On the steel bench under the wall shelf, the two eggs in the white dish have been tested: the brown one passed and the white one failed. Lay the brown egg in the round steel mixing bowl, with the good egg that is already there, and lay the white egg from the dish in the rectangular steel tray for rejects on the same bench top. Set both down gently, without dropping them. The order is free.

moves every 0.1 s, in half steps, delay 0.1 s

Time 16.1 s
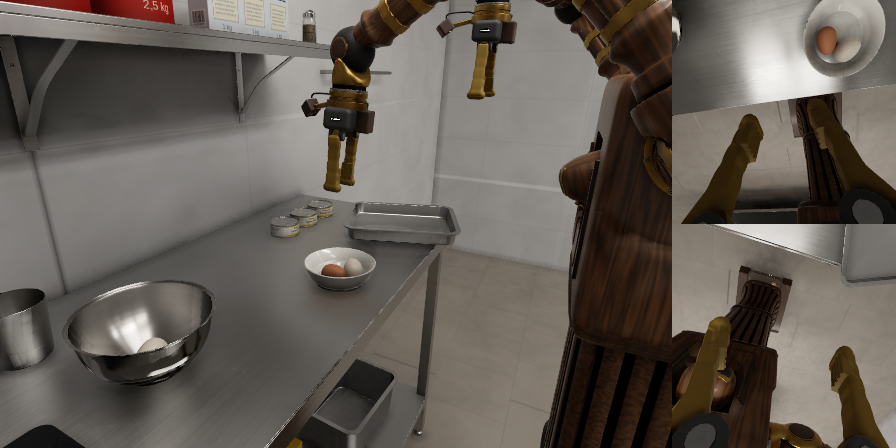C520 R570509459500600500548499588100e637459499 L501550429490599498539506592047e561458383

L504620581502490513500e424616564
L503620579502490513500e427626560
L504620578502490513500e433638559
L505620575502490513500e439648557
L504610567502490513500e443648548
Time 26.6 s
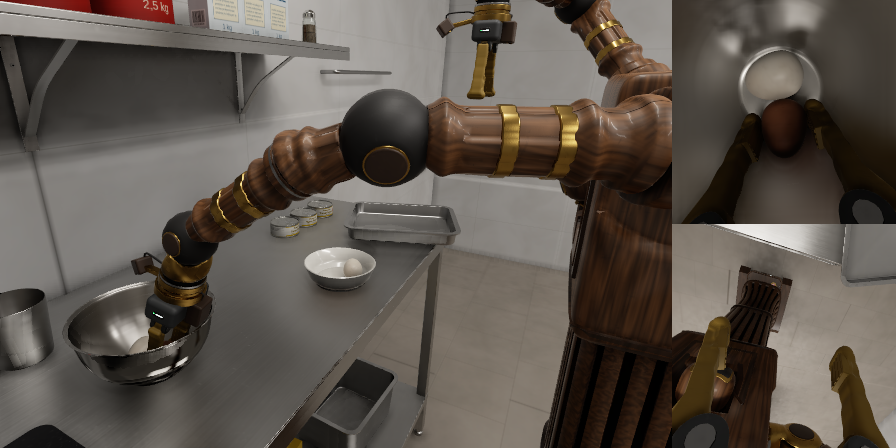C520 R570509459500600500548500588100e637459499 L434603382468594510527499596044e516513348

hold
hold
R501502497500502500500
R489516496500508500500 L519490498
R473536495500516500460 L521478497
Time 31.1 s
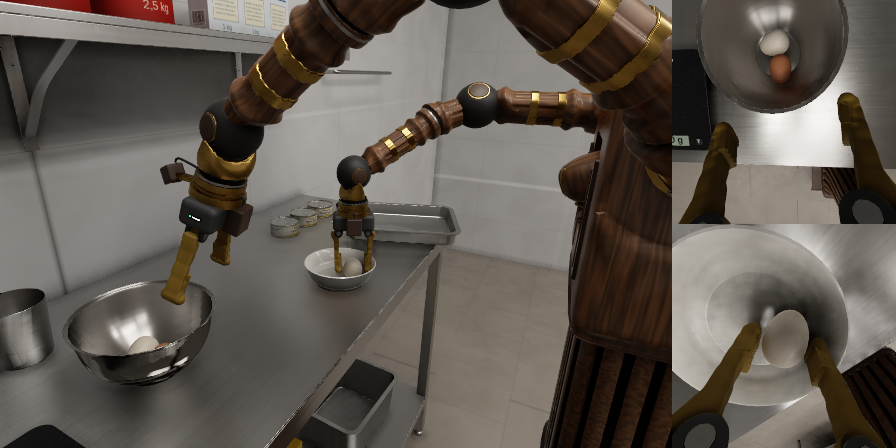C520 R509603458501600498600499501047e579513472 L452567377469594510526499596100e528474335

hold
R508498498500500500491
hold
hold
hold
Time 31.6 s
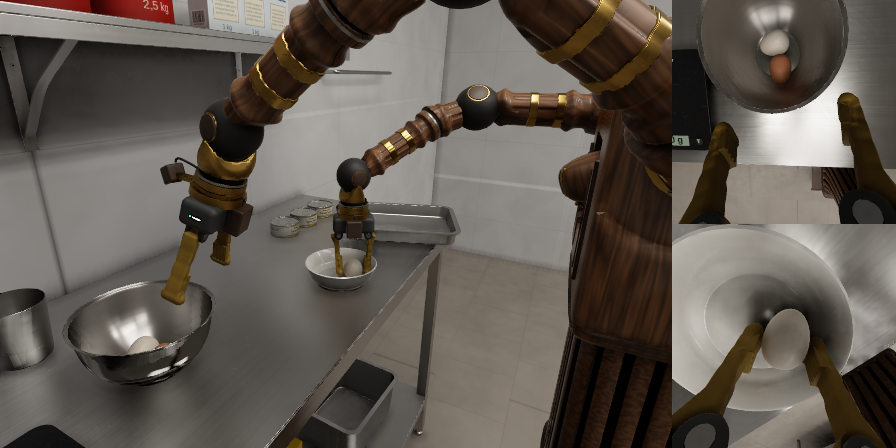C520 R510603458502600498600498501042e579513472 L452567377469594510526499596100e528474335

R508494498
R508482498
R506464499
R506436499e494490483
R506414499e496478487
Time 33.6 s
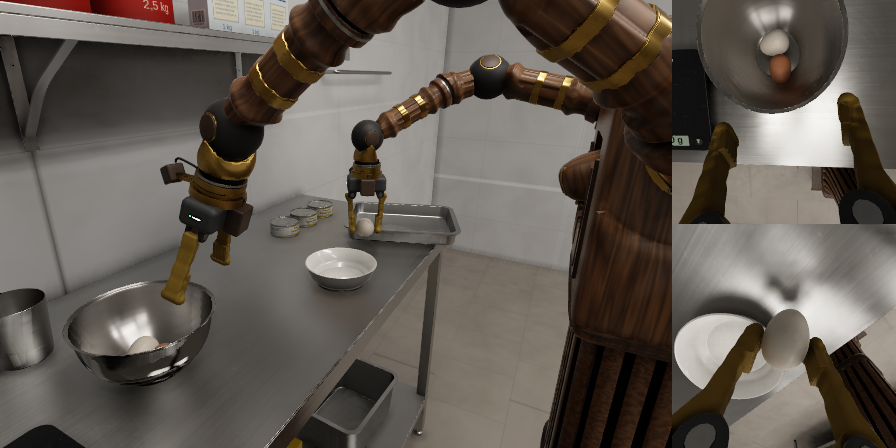C520 R518587481501600500600499501041e589498488 L452567377469594510526499596100e528474335

R554512629
R557516630504500500500
R557520630
R556522629505500502500
R555526627
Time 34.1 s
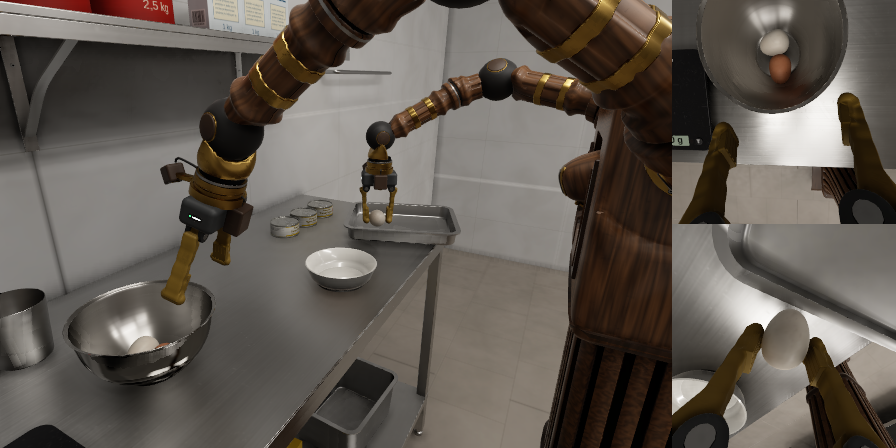C520 R529590510500600502600500501041e601501503 L452567377469594510526499596100e528474335

R552532621505500502500
R548534608
R543536588
R534534566
R526532545
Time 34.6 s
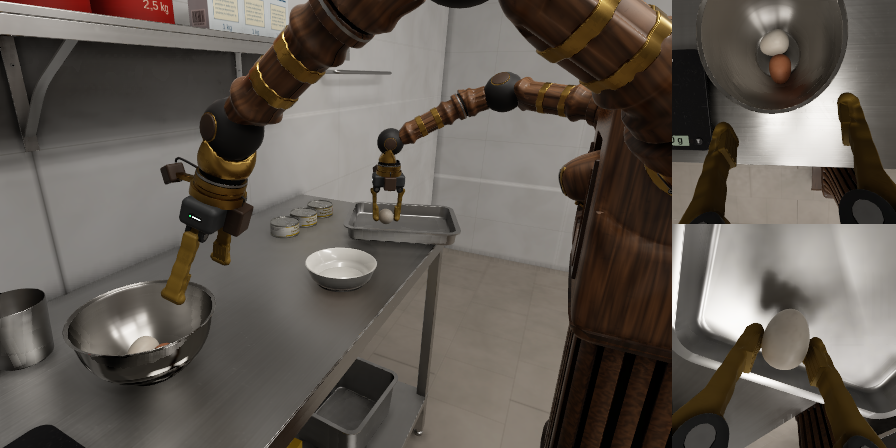C520 R537598532500600503600500501041e607508510 L452567377469594510526499596100e528474335

R519528526
R513522514
R511518504
R509512500
hold
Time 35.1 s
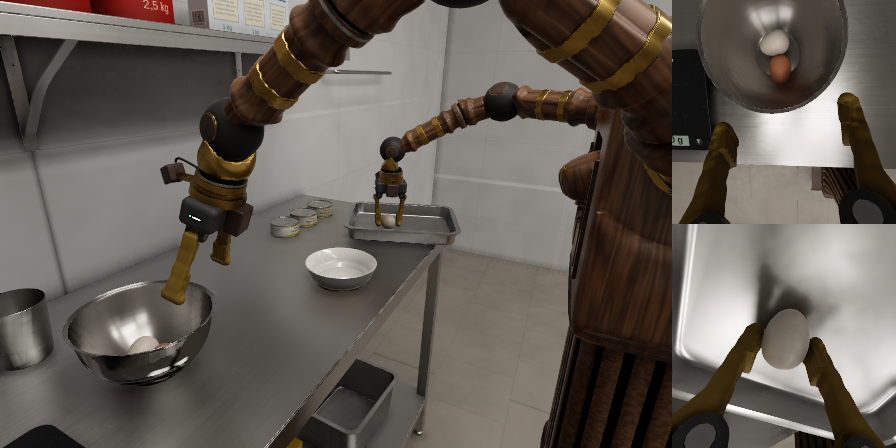C520 R539603536500600503600500501041e607513510 L452567377469594510526499596100e528474335

hold
hold
R507496497502500499500
hold
hold
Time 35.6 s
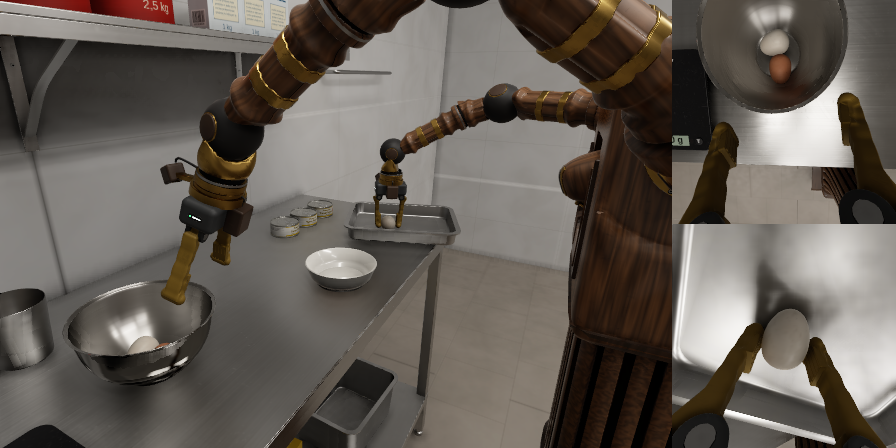C520 R539604536500600504600500500041e607513510 L452567377469594510526499596100e528474335

R508496494
hold
R510496493
R509496491
hold
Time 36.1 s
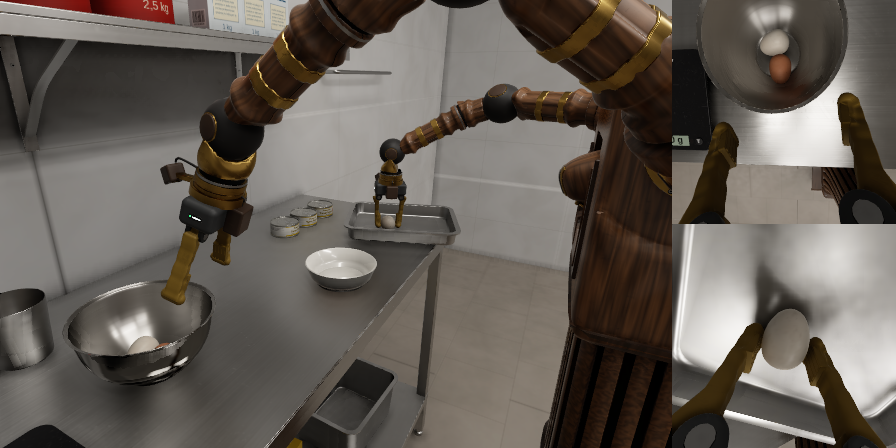C520 R539604536500600504600500500041e607513510 L452567377469594510526499596100e528474335

R510496493
hold
hold
hold
R508496494503500501510
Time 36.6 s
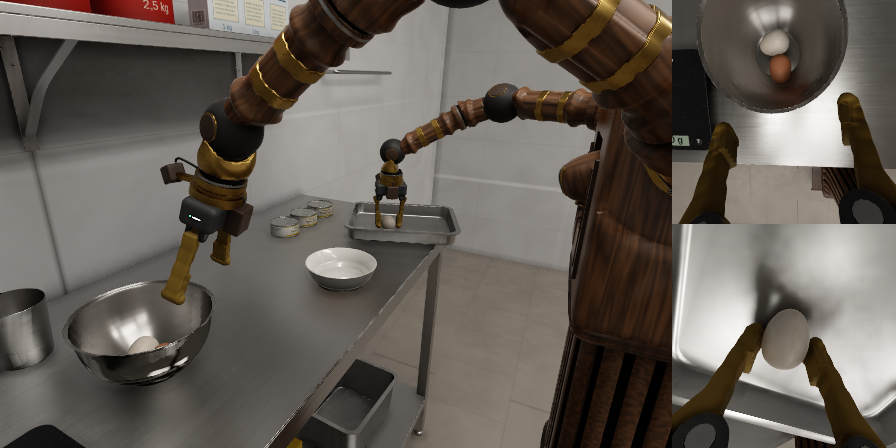C520 R539604536500600504600500500041e607513510 L452567377469594510526499596100e528474335

hold
hold
hold
hold
R507486497
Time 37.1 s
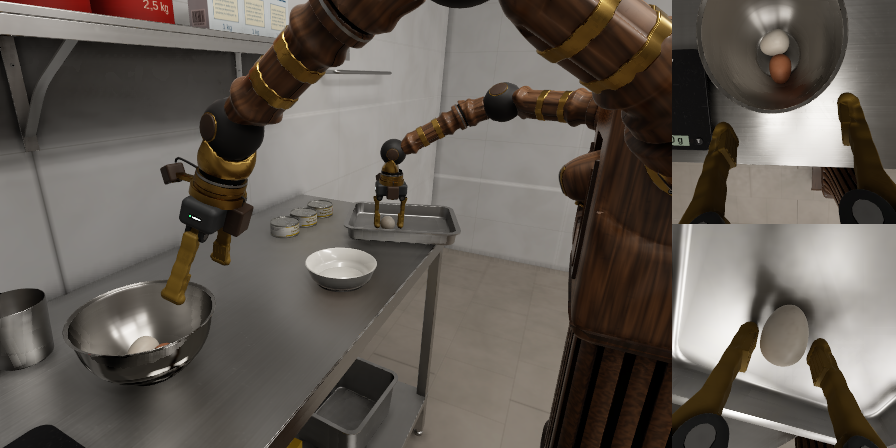C520 R539604536499600504600501500052e607513510 L452567377469594510526499596100e528474335

R507474497
R507456497
R509442496500500500540e475492481
R514420489500500500540e488474488
R524404481500500500540e502458495
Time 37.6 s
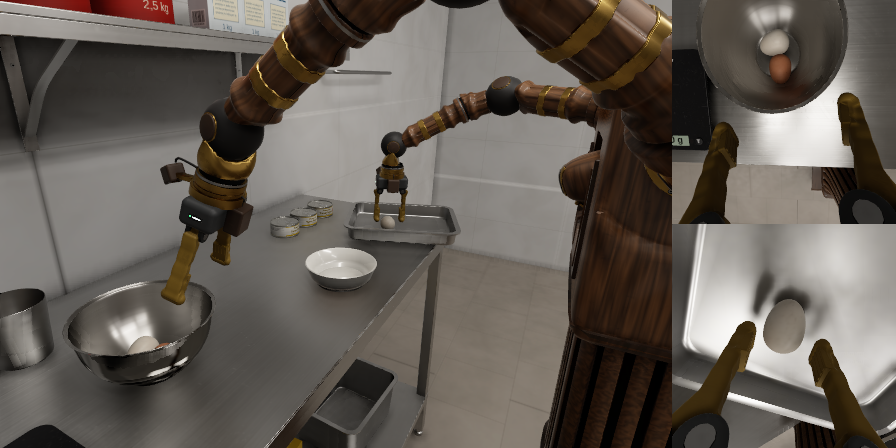C520 R539598536499600504600501500063e608509511 L452567377469594510526499596100e528474335

R541394469502500499528e521444503
R556396459e533438504
R559408456e532446502
R552426461e524462499
R536452474e503486496
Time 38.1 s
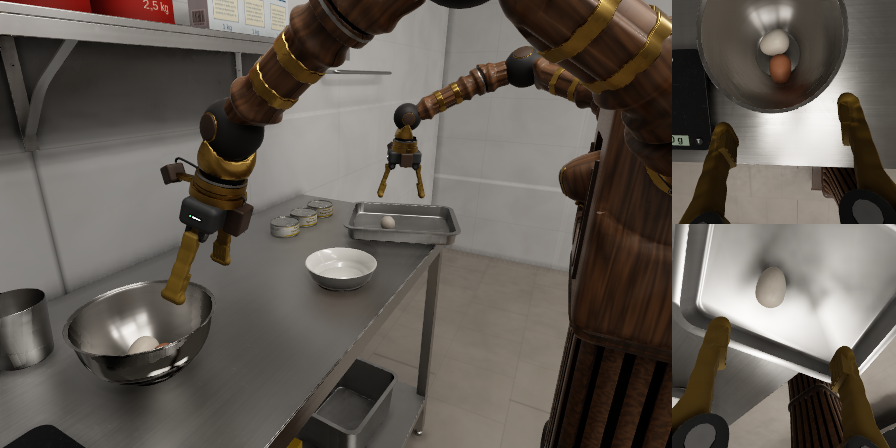C520 R547577528499600505600501501100e621490513 L452567377469594510526499596100e528474335

R523474487e484504494
hold
hold
hold
hold
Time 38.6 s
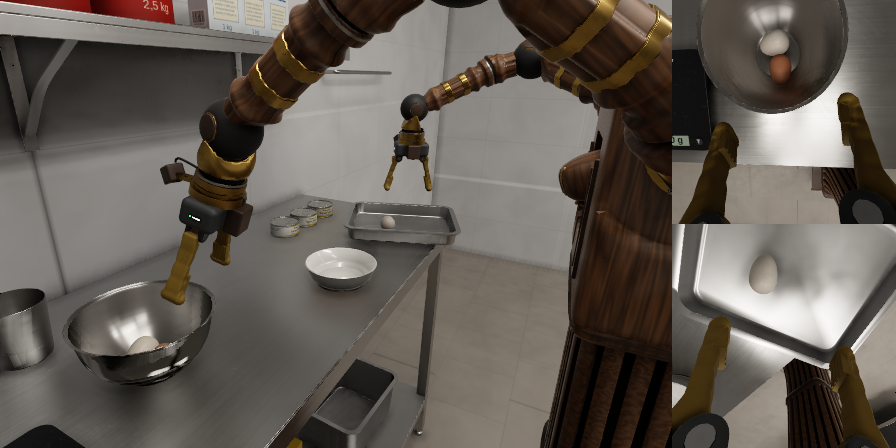C520 R550574527499600505600501501100e623488513 L452567377469594510526499596100e528474335

hold
R504498500
hold
hold
hold
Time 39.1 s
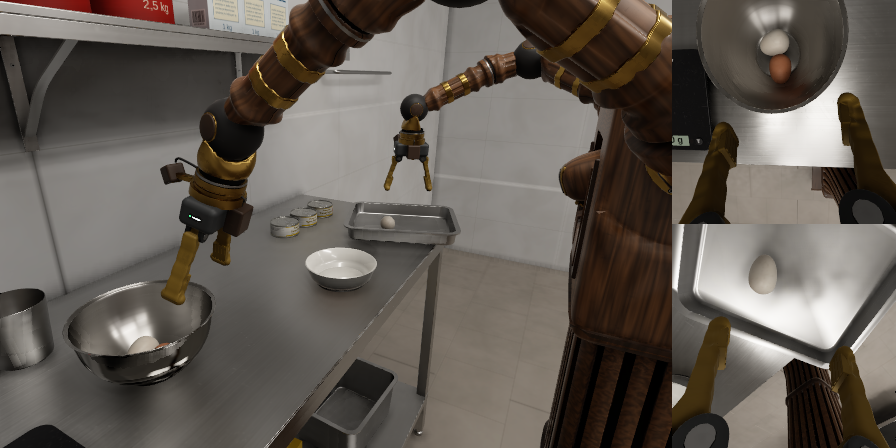C520 R550574527499600505600501501100e623488513 L452567377469594510526499596100e528474335

hold
hold
hold
hold
hold
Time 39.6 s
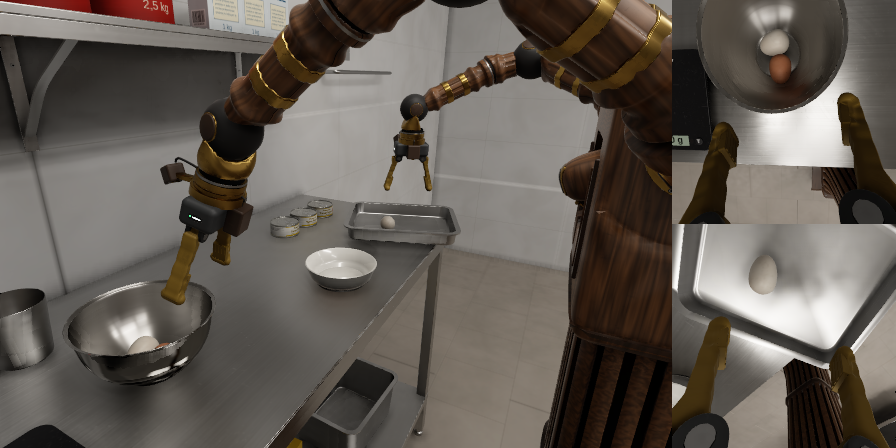C520 R550574527499600505600501501100e623488513 L452567377469594510526499596100e528474335

hold
hold
hold
hold
hold
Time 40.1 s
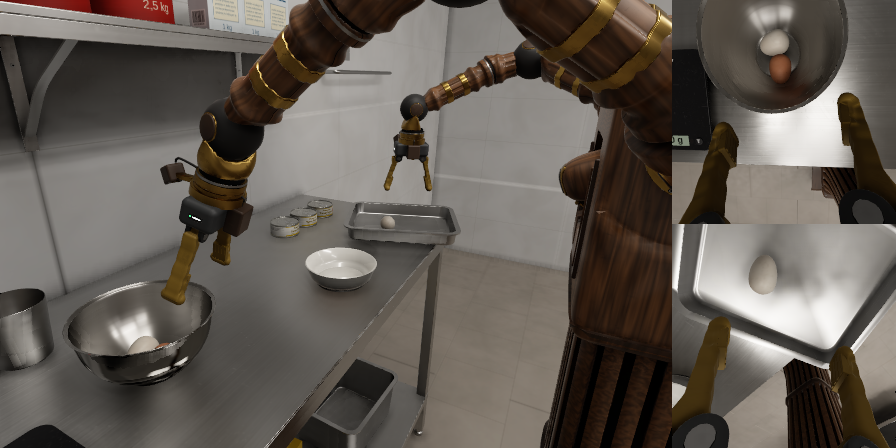C520 R549574527499600505600501501100e623488513 L452567377469594510526499596100e528474335

hold
hold
hold
hold
hold
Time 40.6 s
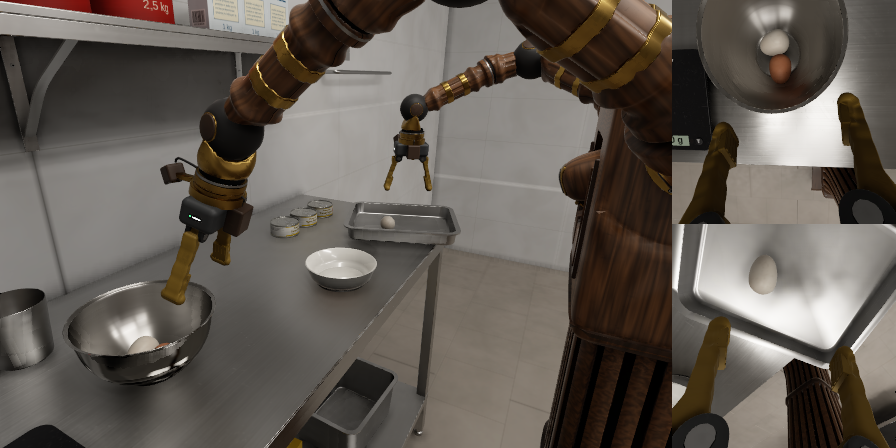C520 R549574527499600505600501501100e623488513 L452567377469594510526499596100e528474335

done
